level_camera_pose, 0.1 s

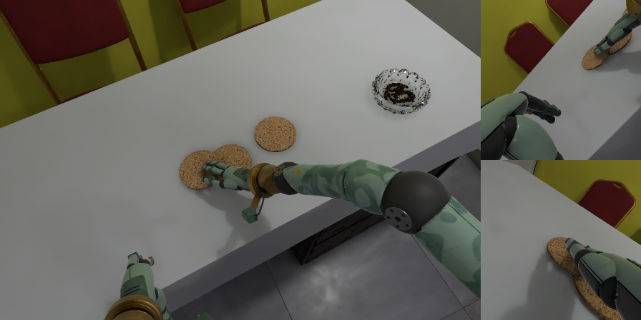R -66 660 285, -27 95 -17, -64 -4 77, 25, tips 47 87 62, 22 120 81, 3 130 84. L -162 533 77, 0 100 0, 46 0 -89, 81, tips 13 10 103, 18 -89 104, 3 -90 105. Camera 1420, -5 87 50, 100 6 0
R483665321473595483436496577025t500500500i500500500m500500500 L460633269500600500546500411081t500500500i500500500m500500500

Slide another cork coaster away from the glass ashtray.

R483666319475595479435500576010m498484515
